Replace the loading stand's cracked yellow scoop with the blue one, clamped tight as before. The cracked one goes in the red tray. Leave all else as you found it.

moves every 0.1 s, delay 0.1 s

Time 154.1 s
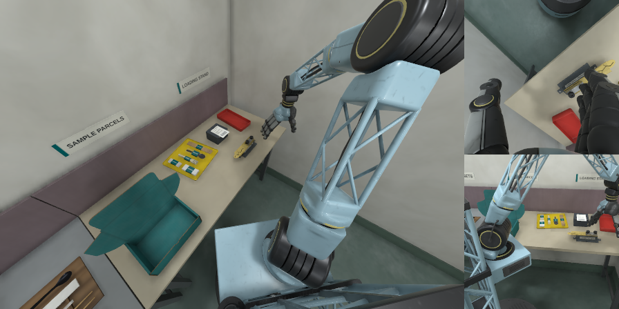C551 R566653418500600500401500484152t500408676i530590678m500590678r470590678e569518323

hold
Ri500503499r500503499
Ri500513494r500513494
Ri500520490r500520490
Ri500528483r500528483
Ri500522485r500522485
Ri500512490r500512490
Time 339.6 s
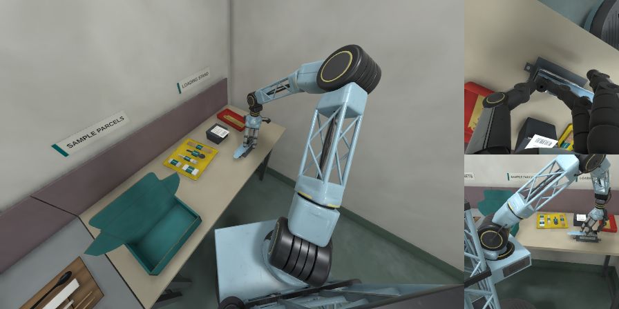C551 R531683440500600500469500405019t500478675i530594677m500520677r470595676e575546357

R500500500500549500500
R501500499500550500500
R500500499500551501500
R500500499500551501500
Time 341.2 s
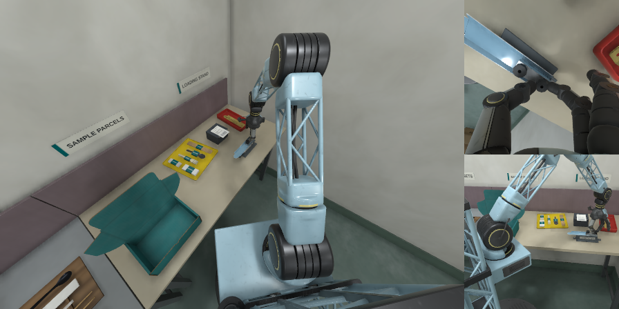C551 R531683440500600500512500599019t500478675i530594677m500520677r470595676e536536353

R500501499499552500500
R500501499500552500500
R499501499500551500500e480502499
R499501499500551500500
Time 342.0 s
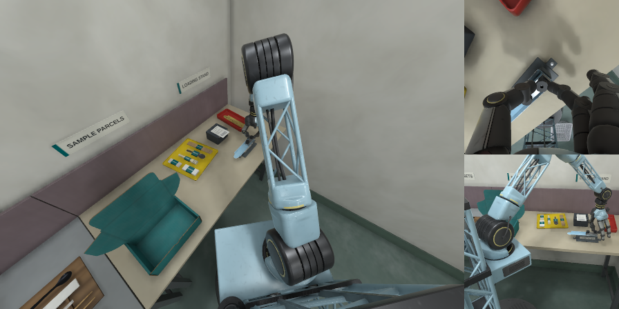C551 R531683440500600500600500496019t500478675i530594677m500520677r470595676e517539352

R499502500499552500500
R500501500499552500500
R500501499500551500500
R500502500500550500500
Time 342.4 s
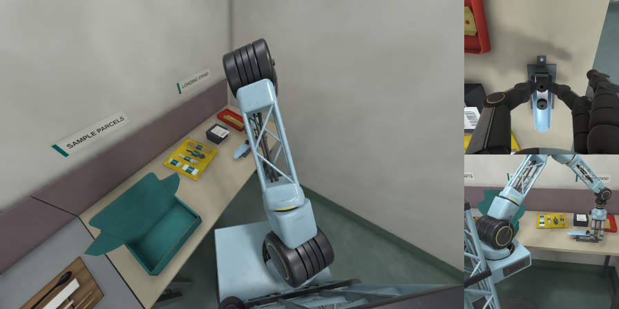C551 R530683440500600500571500429019t500478675i530594677m500520677r470595676e507542351

R500501499500550500500
R500502500499549501500
R500501500500548501500
R500501500500533500500
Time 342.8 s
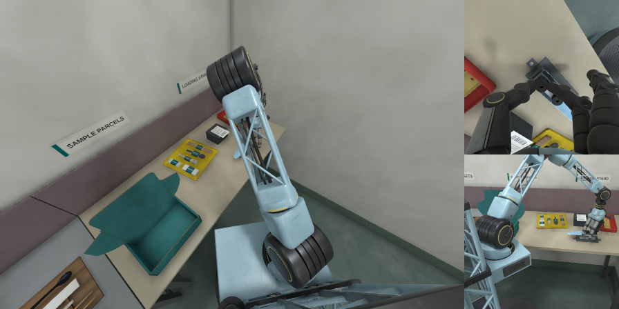C551 R531683440500600500507500400019t500478675i530594677m500520677r470595676e497547351

R500501500500514499500
hold
hold
R500500499500496500500t500508497m500489497
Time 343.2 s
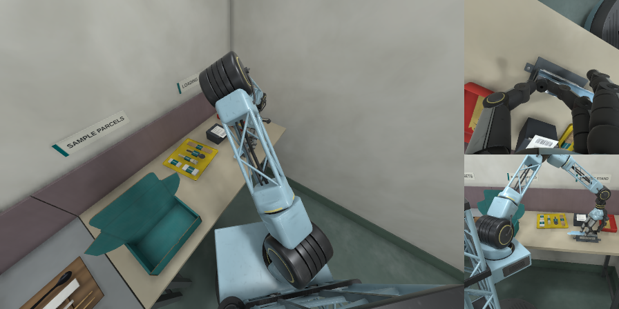C551 R531683440500600500477501403019t500478675i530594677m500520677r470595676e493549351

R500500499500492501500t500503499m500495499
R500499499500483500500t500499500m500501500
R500498500500473500500
R500498500500462500500m500501500
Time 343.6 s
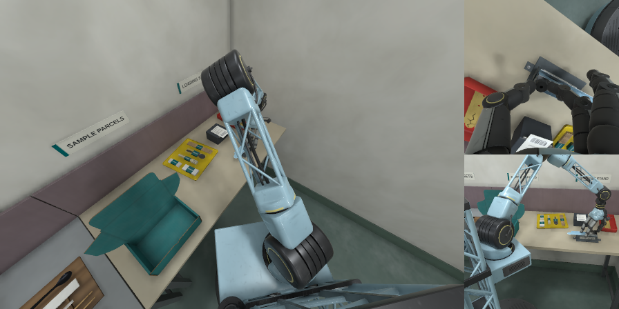C551 R530683440500600500489500401020t500477676i530594677m500520678r470595676e495548351

R501497500500455500500t500500499m500501500
R500497499501451500500t500498500m500502500
R499498499501450500500t500497500m500504500
R500500500500450500500t500497500
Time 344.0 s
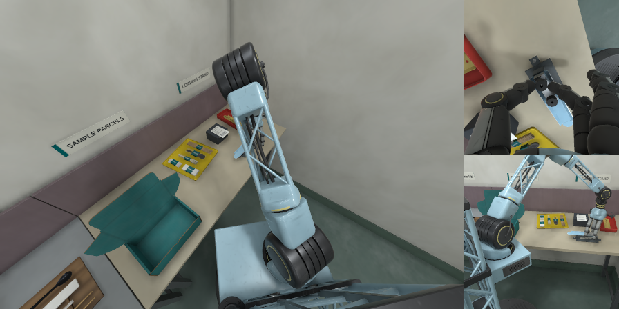C551 R531682440500600500548500412024t500475676i530594677m500523678r470595676e503543351

R500500500500450499500t500497500i500511494m500502500r500511494
R500500500501450500500i500517491m500501500r500517491
R500499500501449500500i500517490r500517490
R501499500500448500500i500516489r500515490
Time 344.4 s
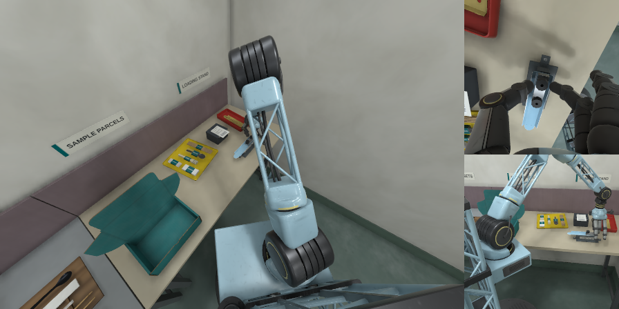C551 R530682440500600500594500466030t500472676i530603672m500526678r470604672e513540351

R500500500500448500500i500514489m500501500r500513490
R500499500500448500500i500511491r500510492
R500499500500448500500i500507494r500507495
R500500500500448500500i500504497r500504497
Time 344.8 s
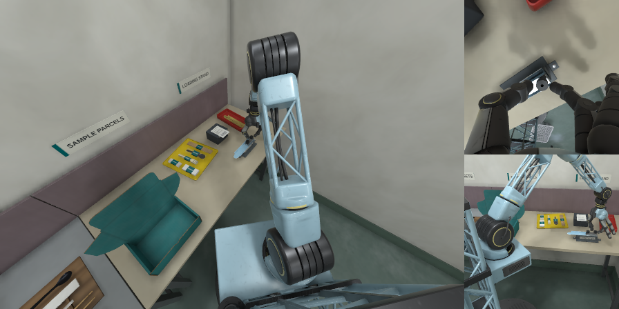C551 R531682440500600500592500539031t500472676i530621660m500526678r470621660e523537352

R500500500501448500500
R501500500501448500500
R500500500500448500500
R500500500500448500500
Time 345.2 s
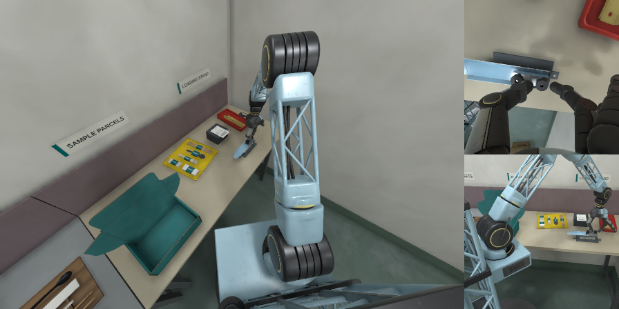C551 R530682440500600501540499592031t500472676i530625657m500527678r470625657e532536352

R500500500500448500500
R501499499500448500500
R500500500500448500500
R500500500500448500500
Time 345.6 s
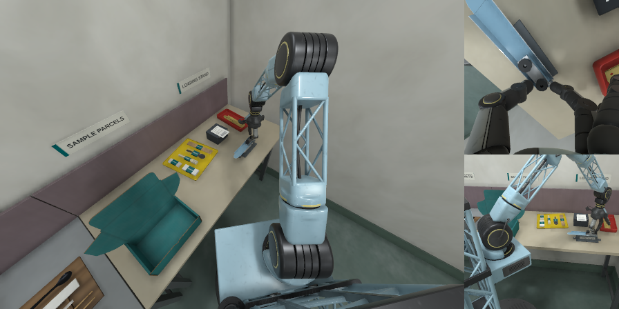C551 R530682440500600500467500594032t500472676i530625657m500527678r470625657e542536353

R500500500500448500500
R500500500500448500500
R500500500501448500500
R500500500501449500500
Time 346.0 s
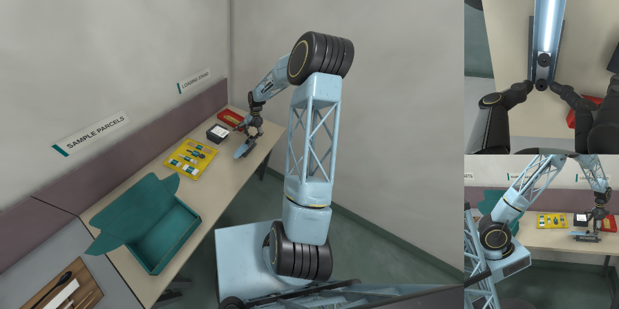C551 R530682440500600500411500546032t500472676i530625657m500527678r470625657e552538354

R501500500500450500500
R501500500500450500500
R500500500500450500500
R500500500500450500500
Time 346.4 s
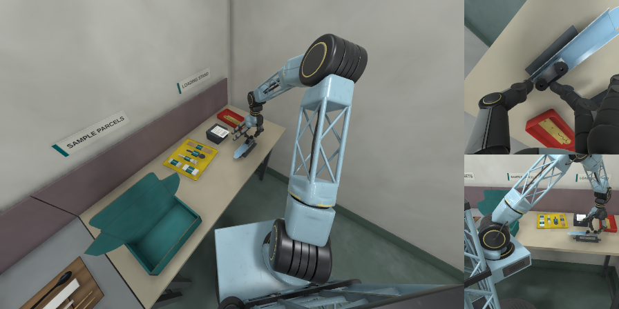C551 R531682440500600500403500475032t500472676i530625657m500527678r470625657e562540355

R500500500500450500500
R500501500501450500500
R500501500501450500500
R500502500500451500500
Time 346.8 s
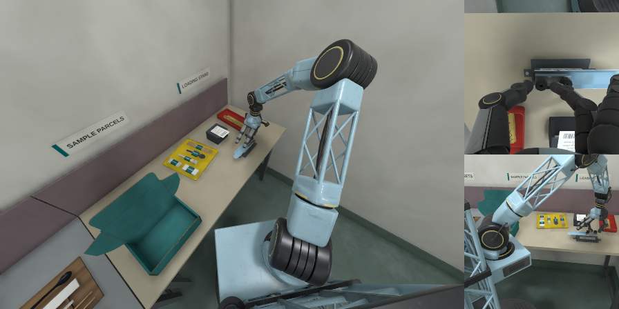C551 R530682440500600500444500417032t500472676i530625657m500527678r470625657e571544356

R500503500500451500500
R500502500500451500500
R500501500501454500500
R500501500500470500500
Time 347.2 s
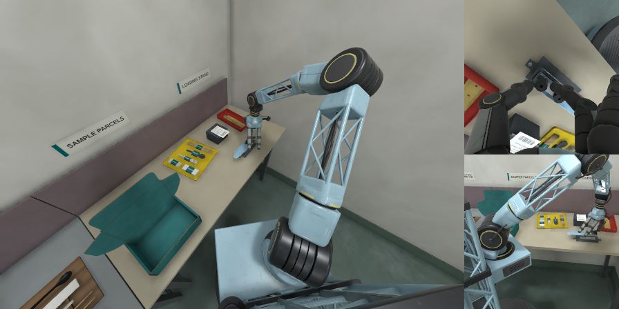C551 R530683440500600500512500401032t500472676i530625657m500527678r470625657e580549357

R500501499500488500500
hold
R500500500
Rt500501500m500499500
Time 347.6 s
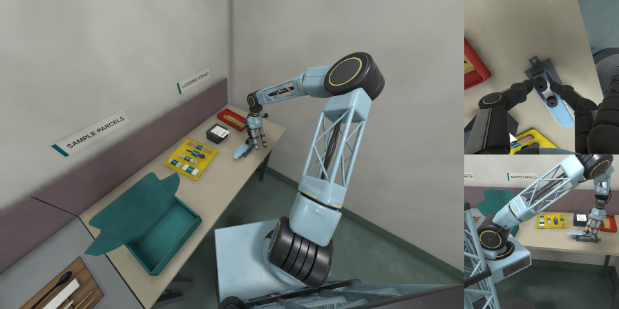C551 R531683440500600500539500408032t500472676i530625657m500527678r470625657e584552358

Rt500504500m500496500
hold
R500499500500501500500t500504500m500496500
R500500500500502500500t500504500m500496500
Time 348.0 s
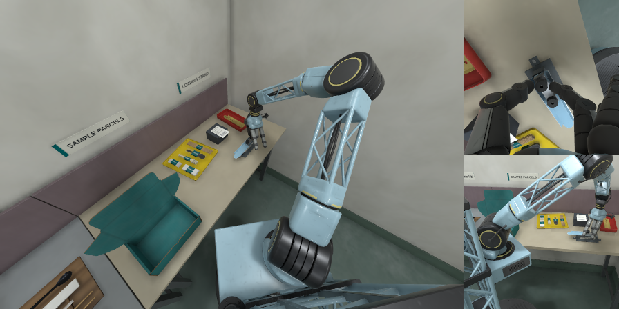C551 R530683440500600500538500408026t500474676i530625657m500524678r470625657e583552358

R500500499500504500500t500499500m500496500
R500500499500506500500t500501500m500498500
R500500500500514500500t500505499i500497503m500494498r500497502
R500500500500523500500t500510497i500493506m500489496r500493506e492496499
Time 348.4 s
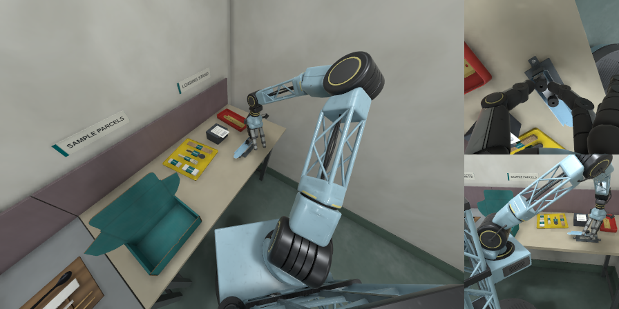C551 R530683440500600500533500406024t500474676i530625657m500521678r470625657e583551358

R500500500500535500500t500510497i500493506m500487495r500493506
R499500500500544500500t500510497i500492506m500486495r500492506
R500499500500548500500i500492506r500492506
R500499500500549500500i500492506r500492506
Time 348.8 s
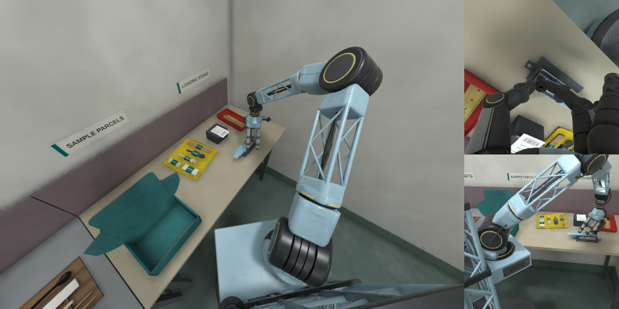C551 R530683440500600500488500401019t500477676i530618663m500520677r470617663e577547357

R500499500499549500500i500492505r500492505
R500500500499550500500i500492505r500492505
R500500499500550500500i500492505r500492505
R500499499500550500500i500492505r500492505
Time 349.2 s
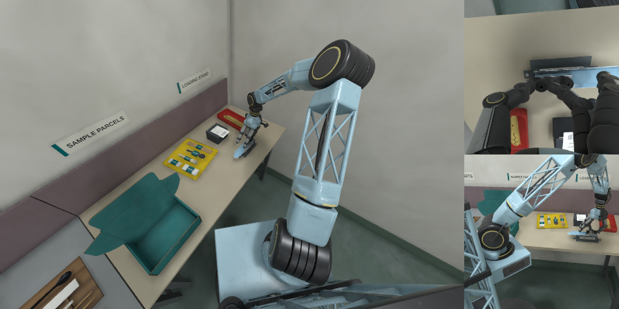C551 R530683440500600500426500433019t500477676i530607670m500520677r470607670e568543356

R500500499500551500500
R500500500500552500500
R500499499500552500500
R500500499500551501500
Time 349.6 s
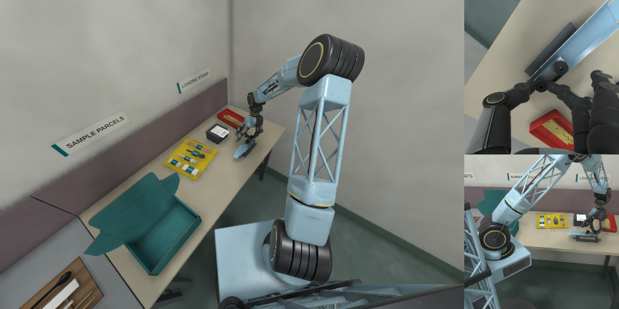C551 R530683440500600500400500500019t500477676i530600675m500520677r470600675e558539355

R500500499500551501500
R500500499499552500500
R499500499499552500500
R499500499499551500500
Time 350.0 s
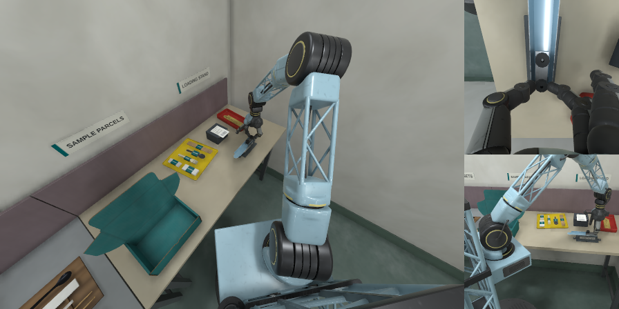C551 R531683440500600500426500568019t500478676i530600675m500520678r470599675e548537354

R500500499500551500500
R500500499500552500500
R499500499500552500500
R499500499499551501500
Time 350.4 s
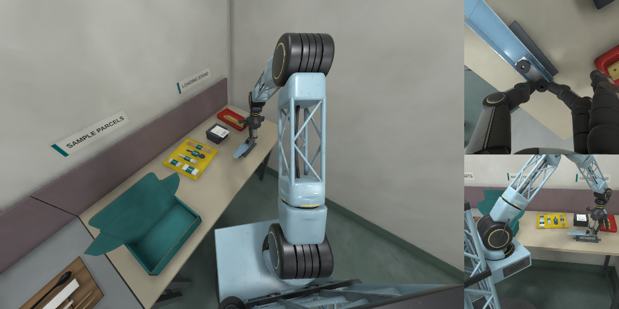C551 R531683440500600500492500600019t500478676i530600675m500520678r470599675e538537353

R500500499499551501500
R500500499500552500500
R500500499500552500500
R499500500499552500500
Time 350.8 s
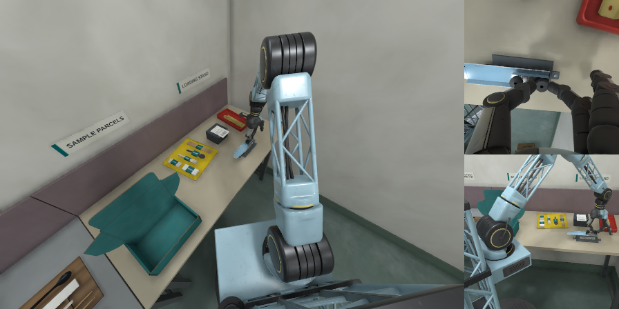C551 R531683440500600500561500579019t500478676i530600675m500520678r470599675e528537352

R500501500499551500500
R500501500499551500500
R500500499500552500500
R500500499500552500500
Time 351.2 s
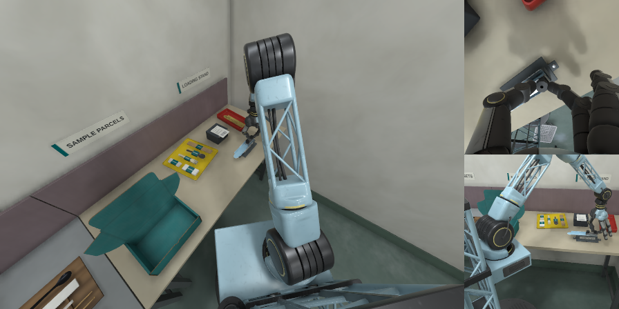C551 R531683440500600500599500517019t500478676i530600675m500520678r470599675e519539352

R500500499500551500500
R500501500499551500500
R500501499499552500500
R500501499500552500500
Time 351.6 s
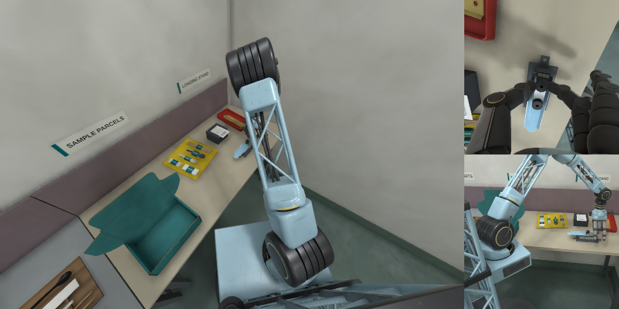C551 R530683440500600500584500446019t500478676i530600675m500520678r470599675e508542351

R500501499500550500500
R500501499499549500500
R500501500499549501500
R500501499500549500500
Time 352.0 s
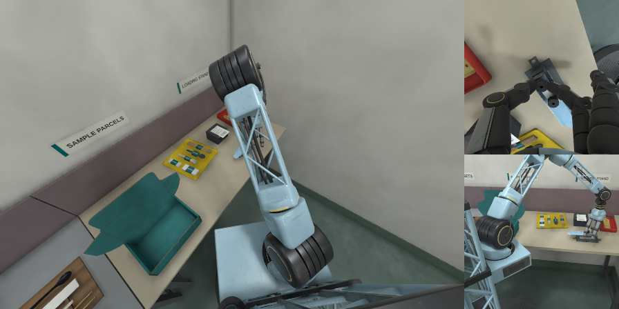C551 R530683440500600500526500404019t500477676i530600675m500520677r470599675e499546351

R500501499500535500500
R500500499500516500500
hold
hold
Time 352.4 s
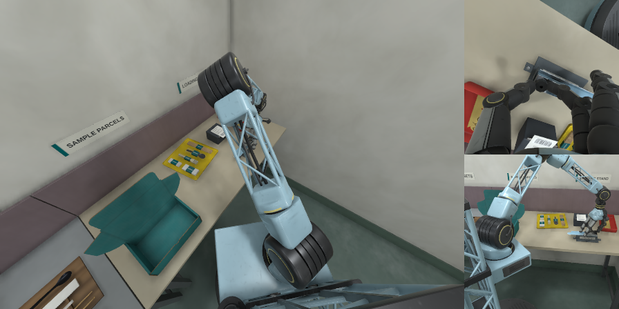C551 R531683440500600501477500403019t500477676i530600675m500520677r470599675e492550350

R500500500500496500500m500489496
R500499499500492500500t500504499m500495499
R500498499500483500500t500499500m500499500
R500497499500473500500m500501500
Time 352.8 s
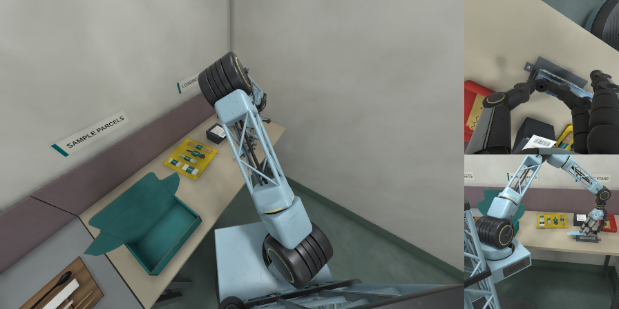C551 R530683440500600501482501402019t500477676i530600675m500520678r470599675e493549350

R500497500500461499500
R500497500500454499500t500500499m500501500
R500498500500451500500t500499499m500502499
R501498500500450500500t500496499m500504499
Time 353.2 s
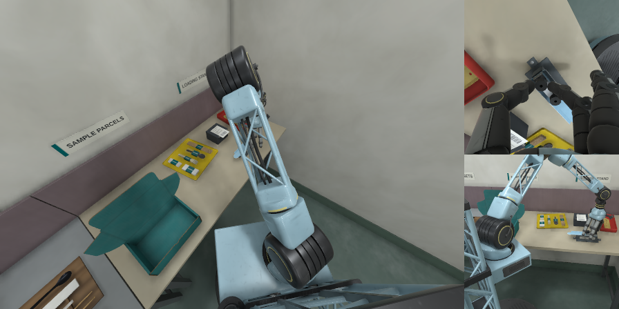C551 R530682440500600500531500405024t500475676i530600675m500522678r470599675e499545350

R500499500501450500500t500496500i500503498r500503498
R499499500501450500500i500513492m500503500r500514491
R500499500500450500500i500519487m500502501r500515490
R501499500500449500500i500518487r500516489
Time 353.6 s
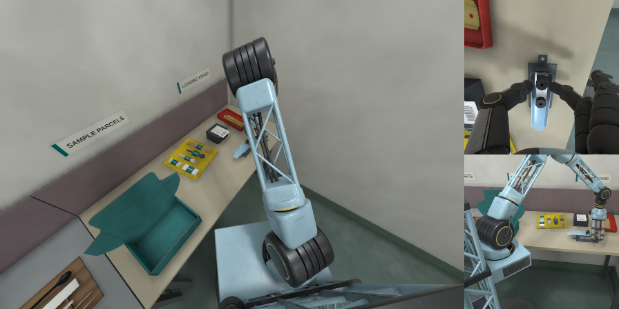C551 R530682440500600500586500449030t500472676i530603673m500525677r470603673e509541351

R500500500500448500500i500512490r500513490
R500500500501448500500i500508494r500510492
R500499500501448500500i500505496
R500499500500448500500r500504497
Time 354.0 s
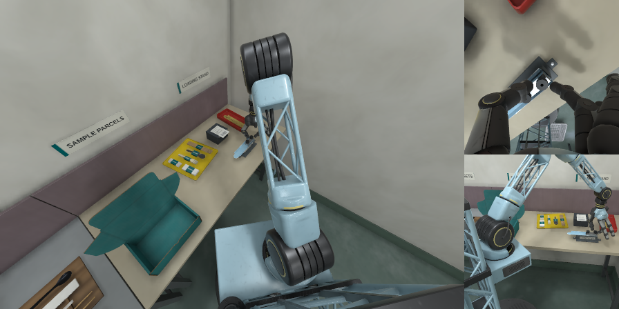C551 R530682440500600500598500521032t500471676i530622659m500527678r470621660e519538351

R500500500500448500500
R500501500500449500500
R501499499500449500500
R501499499500448500500
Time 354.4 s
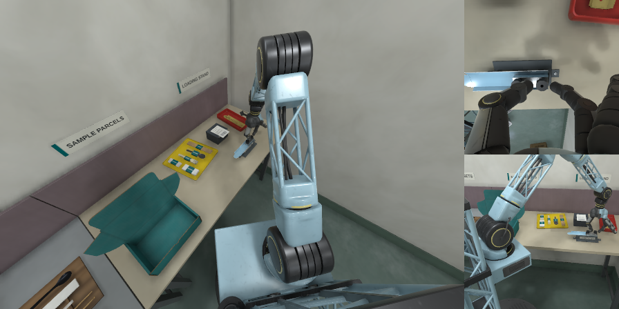C551 R530682440500600500557500582032t500472676i530625657m500527678r470625657e529536352

R500500500501448500500
R500500501501448500500
R500499500500448500500
R500500500500448500500
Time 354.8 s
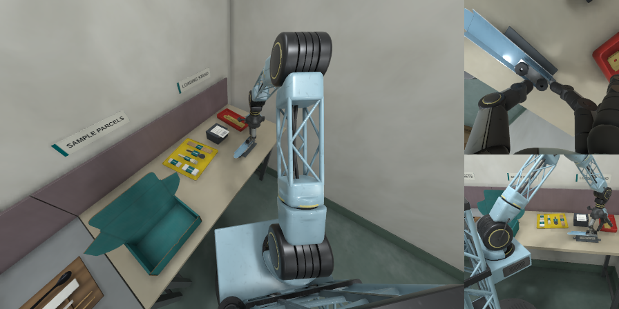C551 R530682440500600501486499599032t500471676i530625657m500527678r470625657e538536352

R500500500500448500500
R500500500500448500500
R500500500500448500500
R500500500500448500500
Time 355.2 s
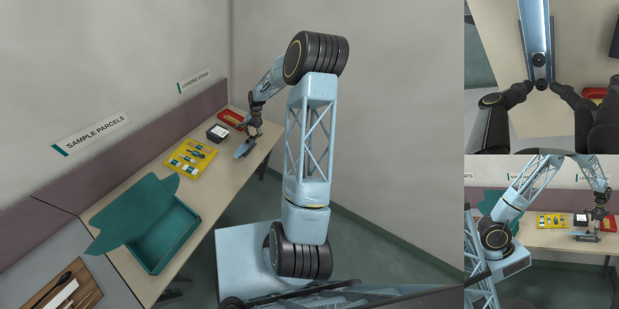C551 R530682440500600500422500562032t500471676i530625657m500527678r470625657e548537353

R501500500501448500500
R501500500501448500500
R500500500500449500500e527507503
R500500500500450499500
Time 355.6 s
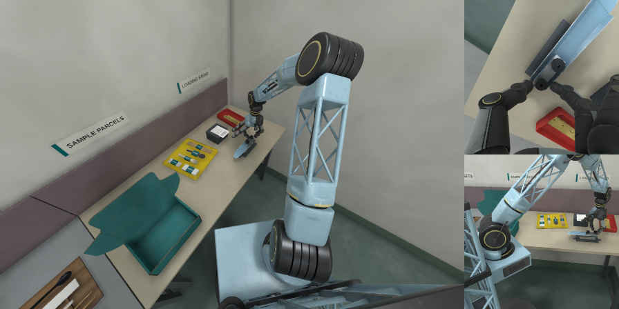C551 R531682440500600500400500492032t500471676i530625657m500527678r470625657e558539354

R500501500500450500500
R500501500500450500500
R500501500500451500500
R500502500500451500500
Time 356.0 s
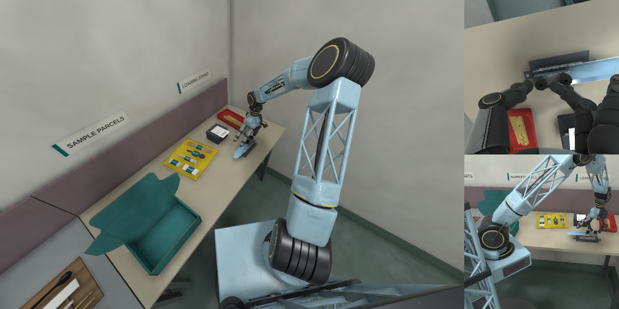C551 R530682440500600500431500428032t500471676i530625657m500527678r470625657e568543356

R500502500501450500500
R500502500501450500500
R500502499500450500500
R500502499500455500500
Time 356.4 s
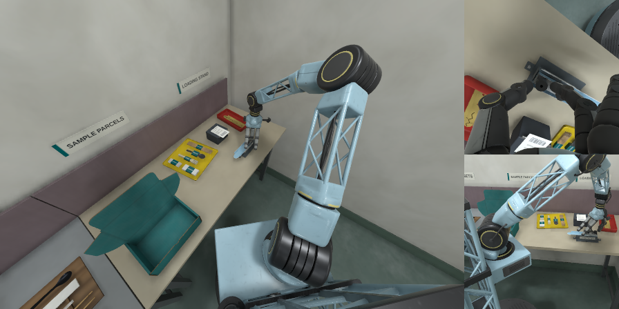C551 R530683440500600501495501400032t500471676i530625657m500527678r470625657e577547357

R500501500500473500500
R499500500500490500500
hold
hold
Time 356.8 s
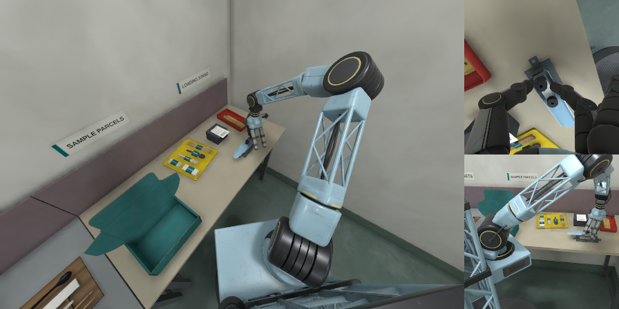C551 R530683440500600500538500407032t500471676i530625657m500527678r470625657e583551358

Rt500501500m500498500
R500500500500501500500t500504500m500495500
hold
R500500500500502500500t500504500m500495500
R500500500500504500500t500504500m500495500
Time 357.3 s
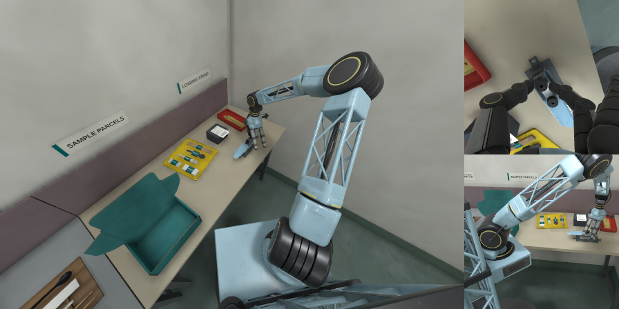C551 R530684440500600500537500407026t500474676i530625657m500523678r470625657e583551358

R500499500500508500500t500504500m500495500
R500500500500515500500t500501500m500497499
R500500500500524500500t500505498i500496503m500491496r500497503
R500500500500536500500t500508497i500493506m500486494r500493506
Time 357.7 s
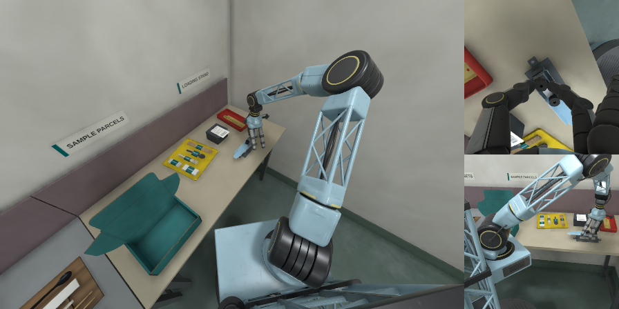C551 R530683440500600500525500403022t500476676i530625657m500521679r470625657e581550358

R500500500500545500500t500509497i500493506r500491508e483490498
R500499500500548500500t500509497i500492506m500485495r500492506
R501500500500549501500i500492506r500492506
R500499500500550500500i500492506m500486495r500493505
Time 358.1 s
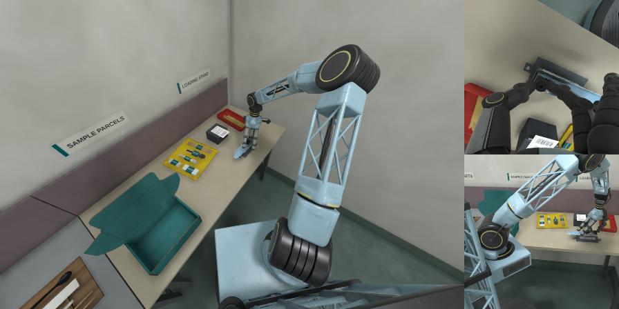C551 R530684440500600500467500405020t500476676i530617663m500520678r470616664e574546357

R500499500499551500500i500492505r500497502
R500500500499551500500i500492505
R500499499500552500500t500509497i500492505r500501499
R501500499500552500500i500492504
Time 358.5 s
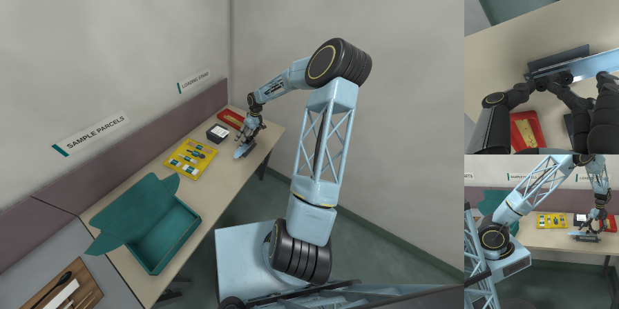C551 R530684440500600500413500451020t500477675i530607670m500520678r470606672e565542356

R500500499500552500500
R500500499500551500500
R500500499499551500500i500495502
R500499499499552501500
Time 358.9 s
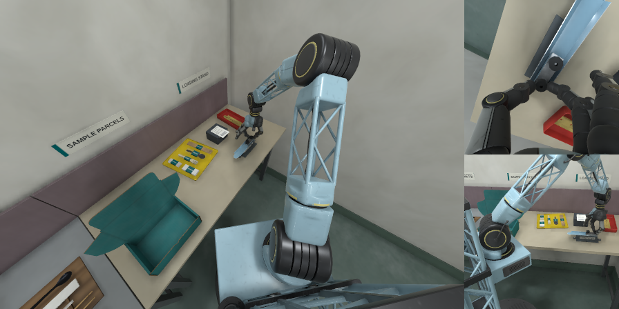C551 R530684440500600501403500523020t500477675i530599674m500520678r470603674e554539355

R500500499500552501500
R500500499500551500500
R500500499499551500500
R499500499499552500500
